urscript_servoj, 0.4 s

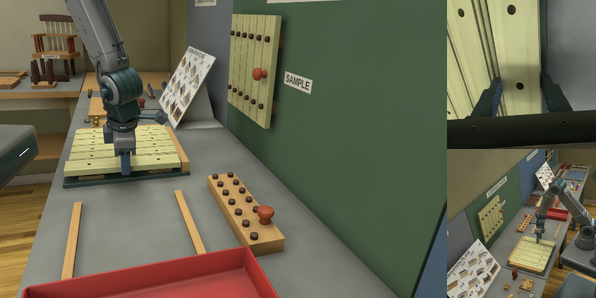R joints -18 32 -15 129 52 36 -55, 424 103 856, -9 33 -94, 20 -92 -34, 51. Torso joints 525. Base. Camera 581 -661 1212, 11 92 -38, 99 -10 5
servoj([-0.3103, 0.5582, -0.2671, 2.2461, 0.9042, 0.6280, -0.9518])
rq_move(137)
set_torso([0.525])
set_base([0.000, 0.000, 0.0000])

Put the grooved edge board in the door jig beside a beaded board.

servoj([-0.3169, 0.5677, -0.2628, 2.2321, 0.9046, 0.6270, -0.9422])
rq_move(114)
set_base([0.000, 0.000, 0.0004])
